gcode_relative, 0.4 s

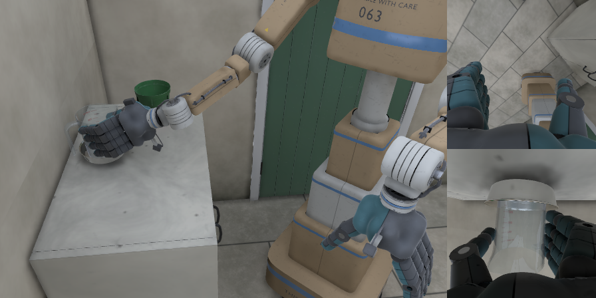R 702 -595 1004, 42 -84 -33, 88 46 -5, 106, tips 0 -71 180, 43 61 183, 14 61 183, -14 61 183, -43 61 183. L 653 242 991, 0 0 -100, 0 -100 0, 156, tips 0 97 180, 43 -93 183, 14 -93 183, -14 -93 183, -43 -93 183. Camera 1211 296 1626, -63 -51 -59, -63 78 0

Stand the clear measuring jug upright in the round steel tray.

T1 G91 G1 X-0.5 Y0.4 Z-2.4 A0.0 B0.0 C0.0 S105.0
T1 M100 (thumb) 0.0 -15.3 -1.1
T1 M100 (index) 0.0 7.3 0.0
T1 M100 (middle) 0.0 7.0 0.0
T1 M100 (ring) 0.0 7.0 0.0
T1 M100 (little) 0.0 7.0 0.0
T2 G91 G1 X-0.2 Y0.4 Z0.0
